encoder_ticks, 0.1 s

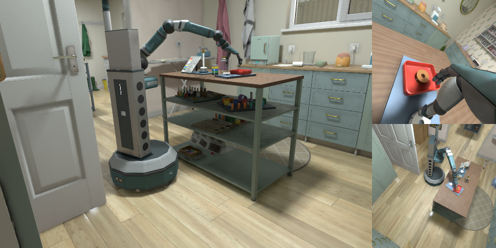R joints 61 37 72 34 0, 415 -599 908, 0 -1 -100, 50 -87 0, 73, tips 15 3 125, 21 91 126, 4 91 126. Torso joints 460. Base. Camera -1295 -1372 1050, 77 55 -30, 57 -82 -4
2737,2467,2862,2440,2044,73,15,3,125,21,91,126,4,91,126,460,0,0,2048

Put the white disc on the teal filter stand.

2739,2444,2902,2420,1941,73,15,3,125,21,91,126,5,91,126,460,0,0,2048
